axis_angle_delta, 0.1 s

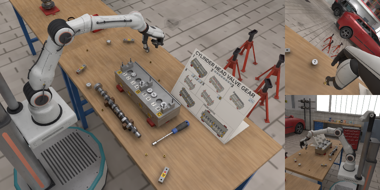R 793 -77 92, -1 -4 -100, 100 -9 -1, 30, tips 21 31 176, 22 103 178, 9 62 105, -14 57 94, -31 55 85. Base. Camera -123 -1040 1178, 43 49 -76, 75 -66 0

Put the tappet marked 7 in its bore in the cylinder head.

position: 1.8 4.5 -1.4; rotation: 0.92 -0.40 0.00 1.4; gripper: 3.0; thumb: 0.0 0.0 0.0; index: 0.0 0.0 0.0; middle: 0.0 0.0 0.0; ring: 0.0 0.0 0.0; little: 0.0 0.0 0.0
